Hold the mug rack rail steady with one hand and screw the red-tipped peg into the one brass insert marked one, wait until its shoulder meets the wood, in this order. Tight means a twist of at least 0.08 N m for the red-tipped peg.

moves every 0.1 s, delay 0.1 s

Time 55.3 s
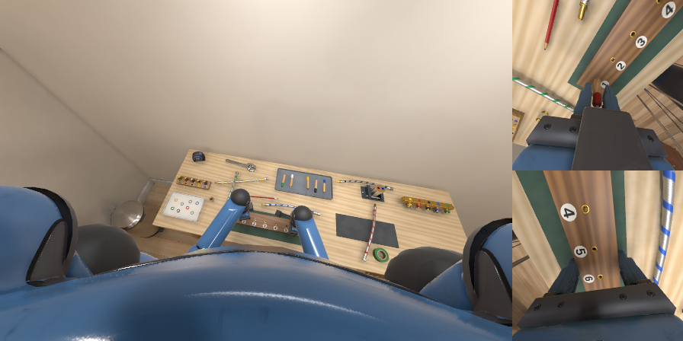C560 R545730298500600500519500598070e558652221 L484716309500600500542500409024e442654242

L500500501500449500500
L500500500500449500500
L500500500500449500500
L500500500500449500500
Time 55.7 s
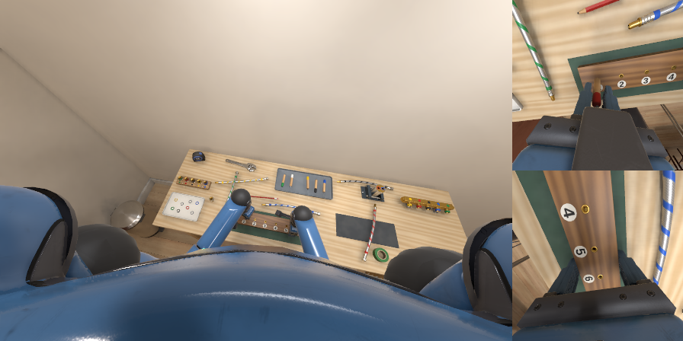C560 R545730298500600500519500598070e558652221 L484716310500600500594500465024e442654242

L500500500500450500500
L500500500500449500500
L500500501500449500500
L500500501500449500500
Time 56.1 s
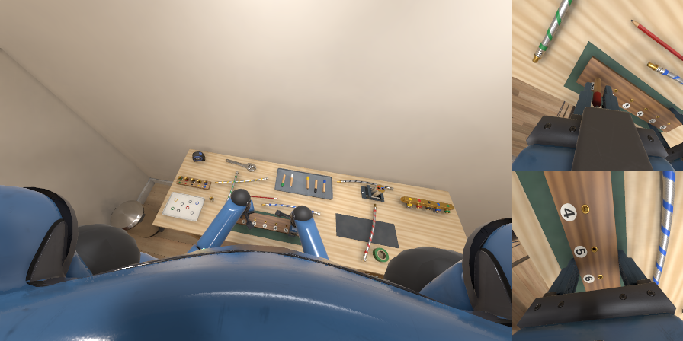C560 R545730298500600500519500598070e558652221 L484716309500600500591500541024e442654242

L500500500500449500500
L500500500500449500500
L500500500500449500500
L500500501500449500500
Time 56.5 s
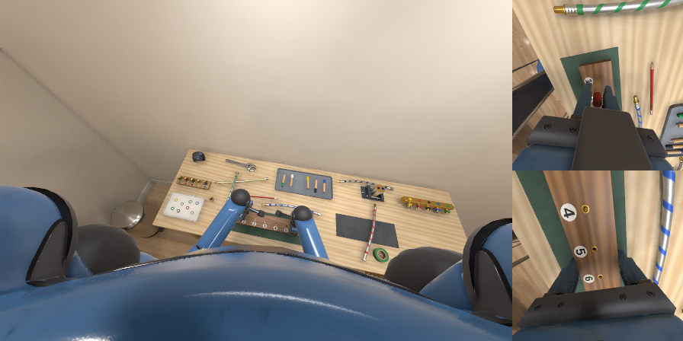C560 R545730298500600500519500598070e558652221 L484716310500600500536500593024e442654242

L500500500500449500500
L501500500500449500500
L501500500500449500500
L500500501500452500483
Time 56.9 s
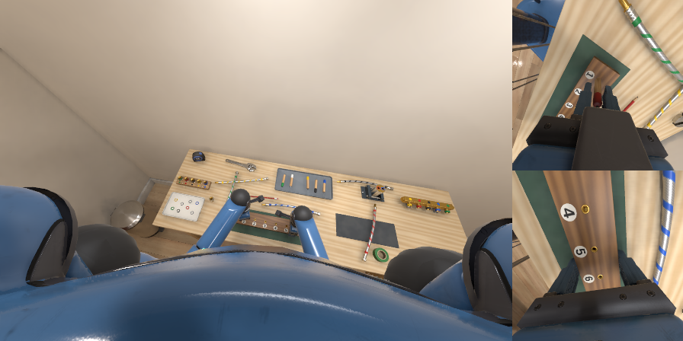C560 R545730298500600500519500598070e558652221 L484716309500600500460500592024e442654242

L500500501500468500500
L500500500500486500500
L500500500500496500500
hold
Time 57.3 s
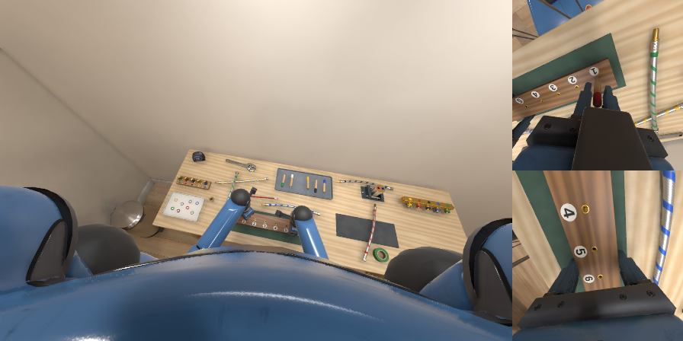C560 R545730298500600500519500598070e558652221 L484716310500600500427500569014e442654242

hold
hold
hold
L500500500500523500500
L500500500500546500500
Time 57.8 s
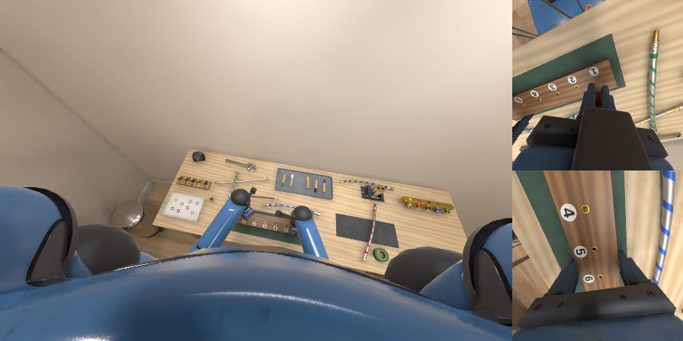C560 R545730298500600500519500598070e558652221 L484716310500600500438500578013e442654242

L500500500500554500500
L500500500500554500500
L500500500500554500500
L500500500500555500500
